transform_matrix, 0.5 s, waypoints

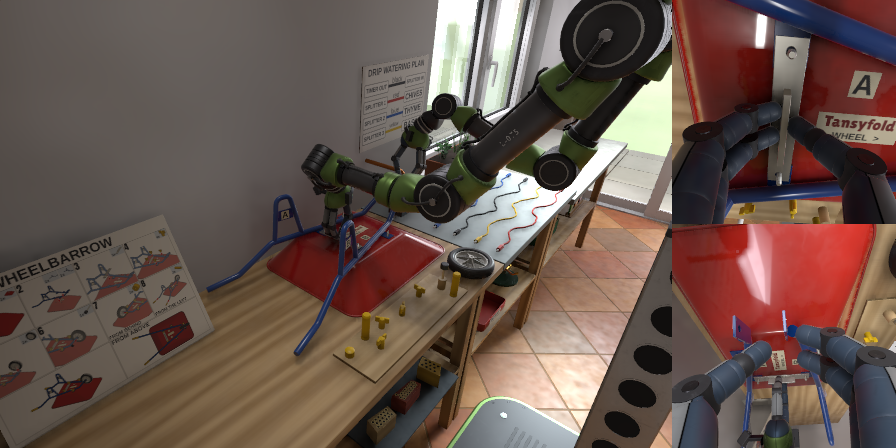R 605 -105 223, 0 37 -93, -100 0 0, 20, tips 0 -19 145, 12 18 146, -12 18 146. L 637 165 121, -2 2 -100, -1 -100 -2, 4, tips 0 11 145, 12 -10 147, -12 -10 147. Base. Camera -59 967 730, 58 -66 -48, -75 -66 1
right matrix: 0.003 -1.000 -0.002 0.605 -0.928 -0.004 0.372 -0.105 -0.372 0.001 -0.928 0.223; gripper: 0.020; thumb: 0.000 -0.019 0.145; index: 0.012 0.018 0.146; middle: -0.012 0.018 0.146
left matrix: 1.000 -0.005 -0.023 0.637 -0.005 -1.000 0.015 0.165 -0.023 -0.015 -1.000 0.121; gripper: 0.004; thumb: 0.000 0.011 0.145; index: 0.012 -0.010 0.147; middle: -0.012 -0.010 0.147
base: 0.000 0.000 0.000

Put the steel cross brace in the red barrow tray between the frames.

right matrix: 0.003 -1.000 -0.002 0.605 -0.928 -0.004 0.372 -0.105 -0.372 0.001 -0.928 0.224
left matrix: 1.000 -0.005 -0.024 0.636 -0.005 -1.000 0.015 0.166 -0.024 -0.015 -1.000 0.119; gripper: 0.027; thumb: 0.000 0.023 0.145; index: 0.012 -0.021 0.146; middle: -0.012 -0.021 0.147
